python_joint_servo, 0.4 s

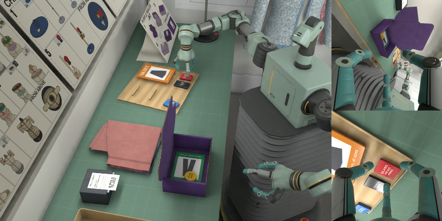R joints 99 103 -104 105 -126 103 13, 266 -600 50, 0 0 -100, -73 68 0, 68, tips 0 -42 146, 37 21 146, -37 21 146. L joints 64 95 -58 122 -60 56 -29, 397 306 242, 40 -74 -53, 71 -11 70, 80, tips 0 48 147, 41 -24 147, -41 -24 147. Torso joints 254. Base. Camera 961 969 1286, -25 -70 -67, -93 36 -2
right.servo_j([1.724, 1.801, -1.821, 1.829, -2.191, 1.790, 0.229])
right.gripper.move(0.068)
right.move_thumb(0.000, -0.042, 0.146)
right.move_index(0.037, 0.021, 0.146)
right.move_middle(-0.037, 0.021, 0.146)
left.servo_j([1.118, 1.661, -1.016, 2.124, -1.054, 0.985, -0.504])
left.gripper.move(0.080)
left.move_thumb(0.000, 0.048, 0.147)
left.move_index(0.041, -0.024, 0.147)
left.move_middle(-0.041, -0.024, 0.147)
torso.move(0.254)
base.move(0.000, 0.000, 0.000)

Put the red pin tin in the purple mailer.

right.servo_j([1.746, 1.799, -1.863, 1.835, -2.182, 1.754, 0.238])
right.gripper.move(0.065)
right.move_thumb(0.000, -0.040, 0.146)
right.move_index(0.034, 0.020, 0.146)
right.move_middle(-0.034, 0.019, 0.146)
left.servo_j([1.118, 1.661, -1.017, 2.124, -1.053, 0.984, -0.505])
